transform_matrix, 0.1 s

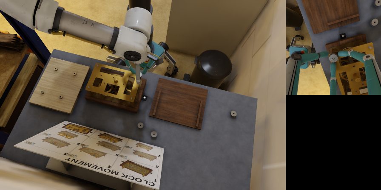R 308 -402 87, 0 -1 -100, -41 -91 1, 30, tips 0 -22 200, 19 11 199, -19 10 200. Base. Camera 573 -717 872, -23 30 -93, 79 61 0
matrix: 0.913 -0.407 -0.002 0.308 -0.407 -0.913 -0.007 -0.402 0.001 0.007 -1.000 0.087; gripper: 0.030; thumb: 0.000 -0.022 0.200; index: 0.019 0.011 0.199; middle: -0.019 0.010 0.200
base: 0.000 0.000 0.000

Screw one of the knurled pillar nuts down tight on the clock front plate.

matrix: 0.985 0.173 0.001 0.308 0.173 -0.985 -0.006 -0.403 0.000 0.006 -1.000 0.087; gripper: 0.031; thumb: 0.000 -0.021 0.200; index: 0.018 0.010 0.199; middle: -0.019 0.011 0.200
